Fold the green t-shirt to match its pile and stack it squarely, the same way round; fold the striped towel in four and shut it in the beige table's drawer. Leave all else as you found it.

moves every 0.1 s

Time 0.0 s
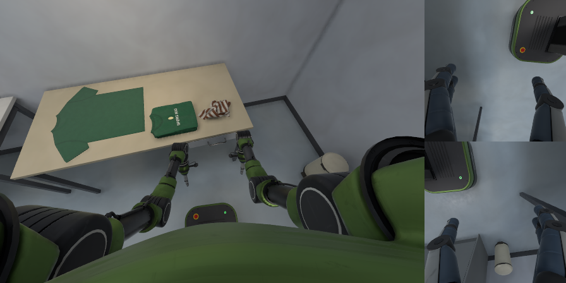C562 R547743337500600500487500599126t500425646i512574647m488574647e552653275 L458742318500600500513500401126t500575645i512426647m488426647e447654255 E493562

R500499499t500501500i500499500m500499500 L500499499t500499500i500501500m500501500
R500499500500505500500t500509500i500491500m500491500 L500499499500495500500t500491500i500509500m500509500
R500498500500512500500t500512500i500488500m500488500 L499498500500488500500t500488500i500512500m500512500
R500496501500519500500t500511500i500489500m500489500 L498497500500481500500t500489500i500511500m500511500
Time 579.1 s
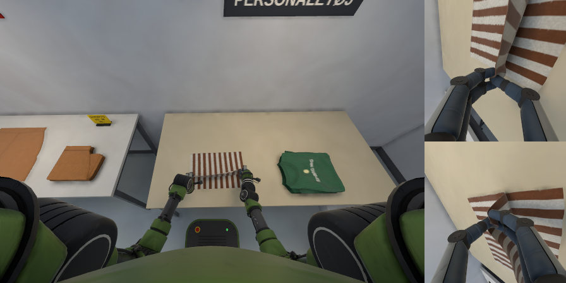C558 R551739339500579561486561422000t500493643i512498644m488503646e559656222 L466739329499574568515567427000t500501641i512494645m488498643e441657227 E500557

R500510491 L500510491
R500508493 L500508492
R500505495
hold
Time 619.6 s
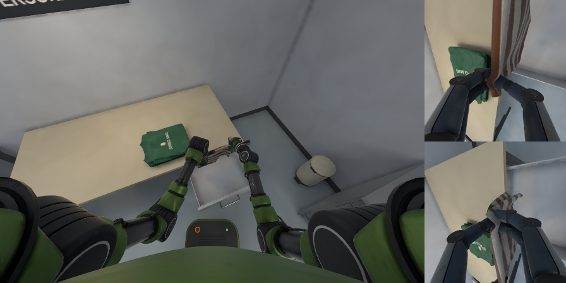C558 R529707372480585549533553422000t500493642i512506644m488506644e555658245 L479707351479585549532553422000t500506641i512494644m488493644e452656258 E500557

hold
hold
hold
R500501499 L500501499
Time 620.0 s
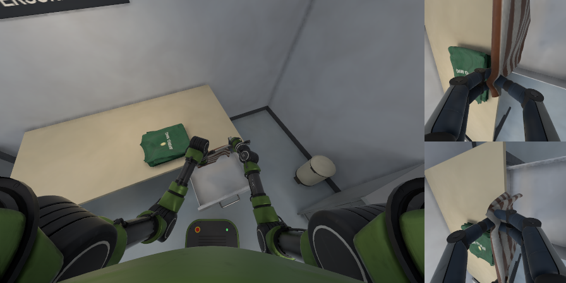C558 R529707372480585549533553422000t500493642i512506644m488506644e556658245 L479707351479585549532553422000t500506641i512494644m488493644e452656258 E500557

R500506499e500507501 L500507499e500507501
R500515499e500516501 L500515499e500516501
R500525499e500524501 L499525499e500524501
R500532499e500527502 L499532499e500527500
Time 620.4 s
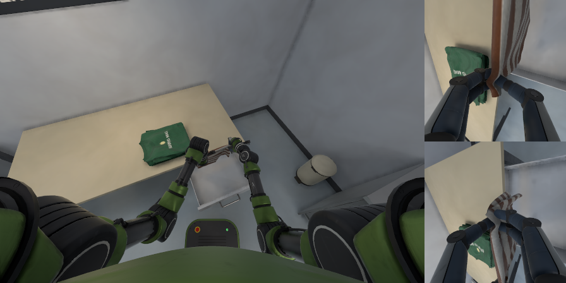C558 R529708372480585549533553422000t500493642i512506644m488506644e555657245 L479708351479585549532553422000t500506641i512494644m488493644e452655258 E500557

R500532499e500527502 L500532499e500527500
R500529499e500527501 L500529499e500527500
R500526499e500527501 L500526498e500527501
R500525499e500527501 L500525498e500527501
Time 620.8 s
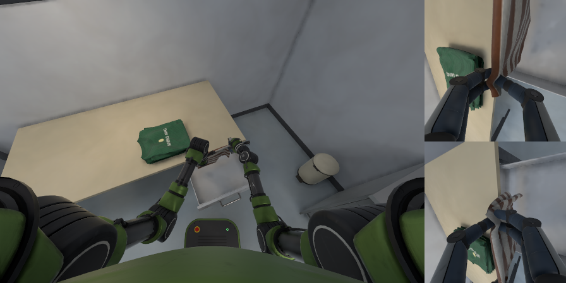C558 R529709372480585549533553422000t500493642i512506644m488506644e555657245 L479709351479585549532553422000t500506641i512494644m488493644e452655258 E500557

R500521499e500527500 L499521498e500527501
R500513499e500521500 L500514499e500521501
hold
hold
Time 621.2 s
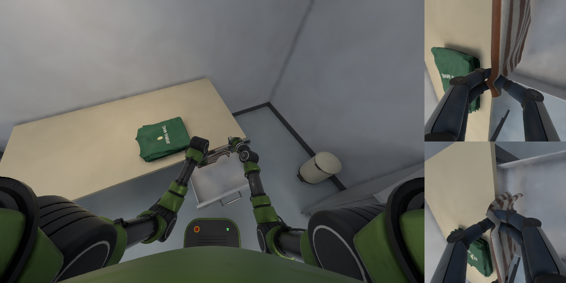C558 R529707372480585549533553422000t500493642i512506644m488506644e556658245 L479707351479585549532553422000t500506641i512494644m488493644e452656258 E500557

hold
hold
hold
R499500499
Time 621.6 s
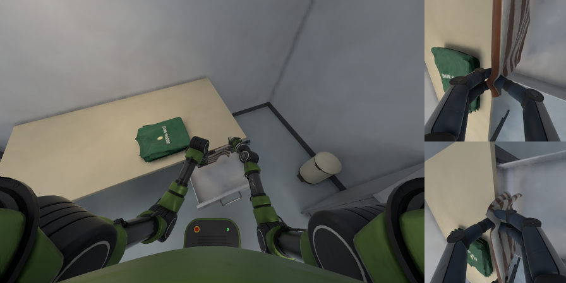C558 R529707372480585549533553422000t500493642i512506644m488506644e555658245 L479707351479585549532553422000t500506641i512494644m488493644e452656258 E500557

R499501501 L499501501
R499503503 L498503504
R498505506 L498505506
R498507507499500500500 L497507508499500500500
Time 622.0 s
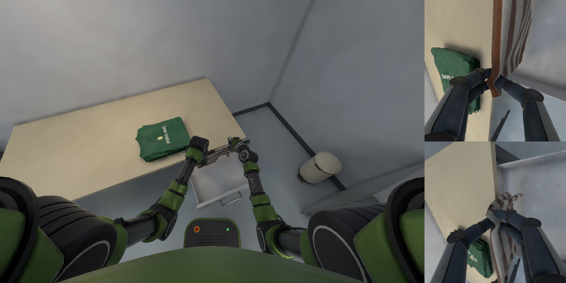C558 R529708373480585549533553422000t500493642i512506644m488506644e555658247 L479708352479585549532553422000t500506641i512494644m488493644e452656259 E500557

R497508509 L497508508
R498509509 L497509509
R498510510 L497509510
R498510510500500499500 L497510510500500499500
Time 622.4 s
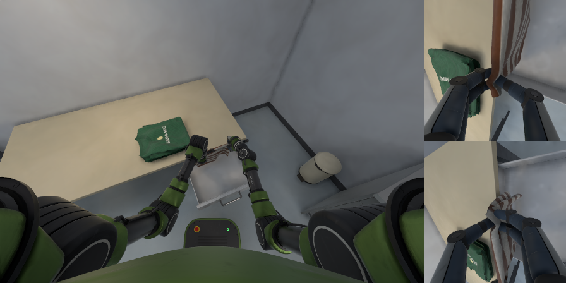C558 R528712376480586548533552421000t500493642i512506644m488506644e555658250 L478711356479585548532552421000t500506641i512494644m488493644e453655262 E500557

R497511510 L497511510
R497511509499500499500 L497512509499500499500
R497512509 L497512510
R498512508 L497512509
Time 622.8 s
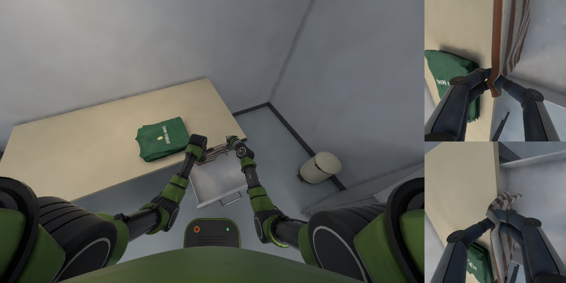C558 R527716380481586547533551421000t500493642i512506644m488506644e554657255 L477716359480586547533551421000t500506641i512494644m488493644e454655265 E500557

R498513507 L498512508
R498511507 L498511507
R498511506499500500500 L498511506499500500500
R498510506 L498510505
